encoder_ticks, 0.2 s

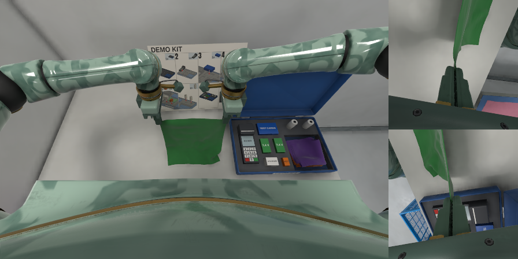R joints 89 29 -110 103 116 -86 8, 379 -114 194, -17 0 -99, 99 1 -17, 2. L joints 73 34 -90 105 114 -105 16, 374 128 195, -17 0 -99, -99 -3 17, 1. Torso joints 453. Base. Head 0 63. Camera 96 0 670, 45 0 -89, 0 -100 0
3059,2374,794,3221,3366,1073,2134,2,2878,2433,1024,3245,3341,850,2234,1,453,0,0,2048,2047,2765

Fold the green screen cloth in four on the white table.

3042,2365,798,3188,3326,1085,2113,0,2861,2423,1033,3213,3294,866,2206,0,453,0,0,2048,2047,2765
